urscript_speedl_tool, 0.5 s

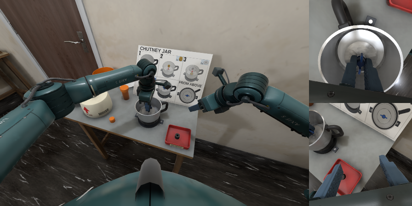R 183 358 353, -27 82 51, 88 -1 48, 70. L -30 438 418, 0 100 1, -21 1 -98, 15. Base. Head -1 44. Camera 529, 0 70 72, 100 0 0

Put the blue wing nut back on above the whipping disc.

speedl(in_tool([0.000, 0.000, 0.000, 0.00, 0.00, 0.00]), a=5) # right
rq_move(93) # right
speedl(in_tool([0.000, -0.001, 0.000, -0.01, 0.00, 0.01]), a=5) # left
rq_move(196) # left
set_base([0.000, 0.000, 0.000])
set_head([0.00, 0.00])
